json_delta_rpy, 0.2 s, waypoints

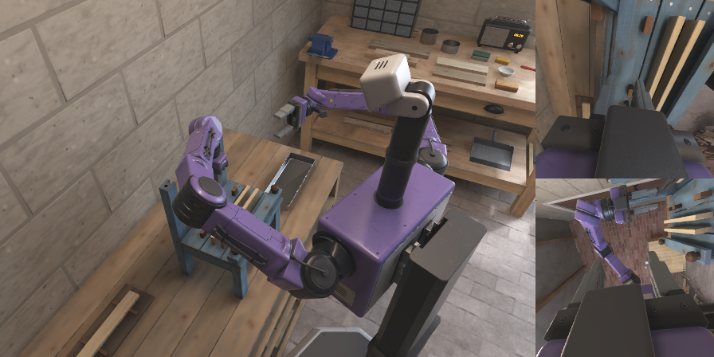R 528 -126 410, -10 100 0, 0 0 -100, 66. L 553 142 312, 1 -2 -100, -94 -35 0, 28. Base. Camera -212 657 1196, 51 -51 -69, -70 -71 0

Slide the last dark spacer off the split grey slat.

{"right": {"position": {"x": 0.1, "y": 0.4, "z": 0.2}, "rotation": {"roll": -0.2, "pitch": -0.1, "yaw": -0.5}}, "left": {"position": {"x": 24.0, "y": -10.9, "z": 8.5}, "rotation": {"roll": -11.7, "pitch": -4.6, "yaw": 0.5}}, "base": {"forward": -0.2, "left": 0.0, "turn_left": 0.0}}
